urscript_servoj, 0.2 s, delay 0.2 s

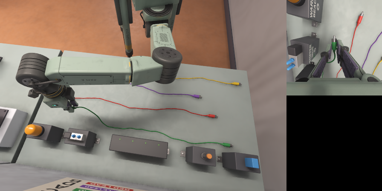R joints 7 112 79 87 72 95 3, 547 -452 117, 5 -11 -99, -98 17 -7, 14. Torso joints 581. Base. Camera 793 -204 677, -37 8 -93, 24 97 -1
servoj([0.1205, 1.9550, 1.3864, 1.5149, 1.2549, 1.6640, 0.0508])
rq_move(225)
set_torso([0.581])
set_base([0.000, 0.000, 0.0000])

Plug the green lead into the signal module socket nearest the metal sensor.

servoj([-0.1235, 2.0206, 1.2817, 1.6497, 1.1569, 1.7185, -0.1866])
rq_move(254)
